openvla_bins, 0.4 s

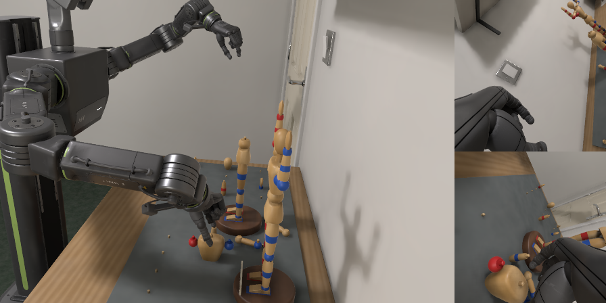R -34 170 801, 32 89 33, 7 -37 93, 37, tips 13 6 104, 12 73 106, 6 37 62, -8 34 55, -18 33 50. L 21 -312 1215, 36 88 31, -65 1 76, 17, tips 13 -19 104, 12 -60 105, 6 -37 62, -8 -33 55, -18 -33 50. Base. Camera 538, 6 -92 -38

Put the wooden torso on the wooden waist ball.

128 139 133 128 128 128 89 128 131 128 128 124 128 128 128 128 128 128 128 128 128 128 128 128 128 128 128 128 54 128 128 128 128 128 128 128 128 128 128 128 128 128 128 128 128 128 128
